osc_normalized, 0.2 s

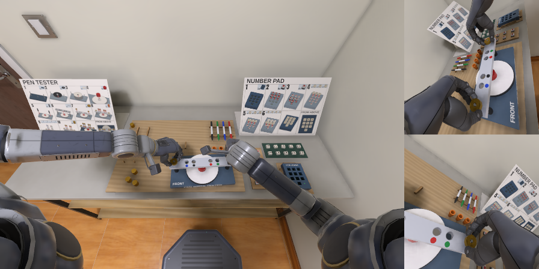R 424 -109 119, 0 0 -100, 99 -16 0, 20, tips 11 28 124, 23 61 124, 5 66 126, -10 42 56, -22 41 51. L 412 118 119, 0 0 -100, -65 76 0, 20, tips 20 -28 124, 24 -65 125, 6 -61 124, -10 -42 56, -22 -42 51. Base. Head 0 52. Camera 108 -1 676, 62 0 -79, 0 -100 0

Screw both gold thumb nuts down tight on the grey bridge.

[-0.004, 0.001, 0.005, 0.000, 0.000, 0.000, 1.00, 0.013, 0.001, 0.000, 0.000, 0.000, 0.000, 0.000, 0.000, 0.000, 0.000, 0.000, 0.000, 0.000, 0.000, 0.000, 0.002, 0.004, -0.001, -0.001, 0.002, -0.009, 0.90, -0.011, 0.000, 0.000, 0.000, 0.000, 0.000, 0.000, 0.000, 0.000, 0.000, -0.007, -0.001, 0.000, 0.000, 0.000, 0.000, 0.000, 0.000, 0.000, 0.000]
